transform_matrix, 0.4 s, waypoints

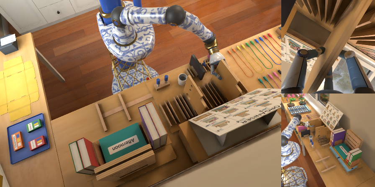R 573 417 123, 93 -10 -34, 9 99 -4, 6, tips 0 -16 145, 6 6 141, -5 6 142. Base. Camera 929 -170 1129, -42 9 -90, 39 92 -9
matrix: -0.347 0.095 0.933 0.573 -0.005 0.995 -0.103 0.417 -0.938 -0.040 -0.345 0.123; gripper: 0.006; thumb: 0.000 -0.016 0.145; index: 0.006 0.006 0.141; middle: -0.005 0.006 0.142
base: 0.000 0.000 0.000

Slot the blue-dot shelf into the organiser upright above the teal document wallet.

matrix: -0.341 0.008 0.940 0.568 -0.005 1.000 -0.010 0.419 -0.940 -0.008 -0.341 0.168; gripper: 0.000; thumb: 0.000 0.002 0.134; index: -0.009 -0.005 0.129; middle: 0.011 -0.007 0.128
